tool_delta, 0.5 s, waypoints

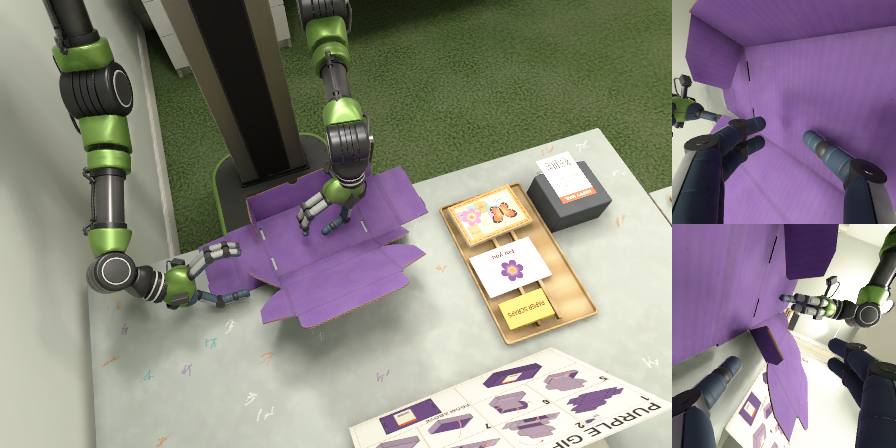R -271 898 376, 93 18 31, 0 -87 49, 95, tips 0 -57 146, 12 56 147, -12 56 147. L -116 937 493, -59 72 -37, 70 68 20, 40, tips 0 29 145, 12 -28 147, -12 -28 147. Base. Camera 974, -7 88 47, 100 8 0

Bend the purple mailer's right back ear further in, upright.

R512546526500500500525t500487500i500512500m500512500 L505506505500501500519t500519502i500500500m500500500 B500499500
